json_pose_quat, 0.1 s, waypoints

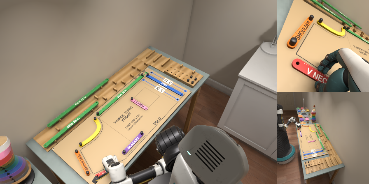R 243 -372 16, 1 -3 -100, 11 -99 3, 24, tips 15 26 124, 24 65 125, 6 65 125, -10 43 56, -22 42 51. Base. Camera 282 182 1248, -24 -62 -75, -94 35 0
{"arm": {"position": [0.243, -0.372, 0.016], "rotation": [0.017, 0.998, 0.056, 0.003], "gripper": 0.024, "thumb": [0.015, 0.026, 0.124], "index": [0.024, 0.065, 0.125], "middle": [0.006, 0.065, 0.125], "ring": [-0.010, 0.043, 0.056], "little": [-0.022, 0.042, 0.051]}, "base": [0.000, 0.000, 0.000]}

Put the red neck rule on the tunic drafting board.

{"arm": {"position": [0.244, -0.372, 0.016], "gripper": 0.031, "thumb": [0.014, 0.023, 0.124], "index": [0.024, 0.070, 0.125], "middle": [0.007, 0.069, 0.125], "ring": [-0.010, 0.044, 0.056], "little": [-0.021, 0.042, 0.051]}}
